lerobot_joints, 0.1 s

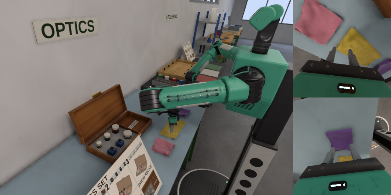R joints 88 58 -125 123 -112 56 -19, 421 -270 118, 1 7 -100, -100 0 -1, 50. L joints 80 33 -121 118 -116 58 -59, 405 107 84, -1 -9 -100, 46 -88 7, 40. Torso joints 777. Base. Camera 155 1039 829, 38 -79 -48, -88 -46 6
{"right_j1.pos": 88.1, "right_j2.pos": 57.8, "right_j3.pos": -125.4, "right_j4.pos": 122.7, "right_j5.pos": -112.3, "right_j6.pos": 56.1, "right_j7.pos": -19.3, "right_grip.pos": 45, "left_j1.pos": 79.8, "left_j2.pos": 33.1, "left_j3.pos": -120.5, "left_j4.pos": 118.0, "left_j5.pos": -116.5, "left_j6.pos": 58.4, "left_j7.pos": -59.1, "left_grip.pos": 36, "t1.pos": 776.7, "forward.pos": 0.0, "left.pos": 0.0, "turn_left.pos": 0.0}

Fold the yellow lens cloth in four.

{"right_j1.pos": 88.1, "right_j2.pos": 57.8, "right_j3.pos": -125.4, "right_j4.pos": 122.7, "right_j5.pos": -112.3, "right_j6.pos": 56.1, "right_j7.pos": -19.3, "right_grip.pos": 45, "left_j1.pos": 80.6, "left_j2.pos": 31.1, "left_j3.pos": -121.8, "left_j4.pos": 116.2, "left_j5.pos": -115.3, "left_j6.pos": 58.1, "left_j7.pos": -67.0, "left_grip.pos": 36, "t1.pos": 776.7, "forward.pos": -0.1, "left.pos": 0.0, "turn_left.pos": 0.0}
